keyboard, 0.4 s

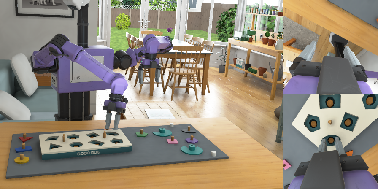R -111 580 1525, -10 95 -31, -95 0 30, 30. L 62 430 1878, 0 100 0, -88 0 -48, 94. Base. Camera 658, 1 26 96, 100 -5 0

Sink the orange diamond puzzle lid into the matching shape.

R> d1 f7 w1 i13 l4
